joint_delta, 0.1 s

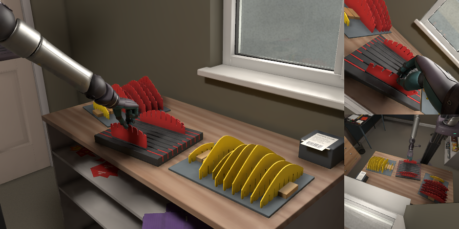R joints 101 95 46 97 -33 6 -75, 390 -290 112, 15 4 -99, 97 17 16, 0, tips 15 40 124, 24 54 125, 7 53 125, -10 43 56, -22 42 51. Torso joints 932. Base. Camera -291 -1329 632, 61 70 -37, 75 -67 -4

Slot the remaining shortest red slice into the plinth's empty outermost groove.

R505511505493496510493500t501513495i499495498m499493497r500500500l500500500 B500500500
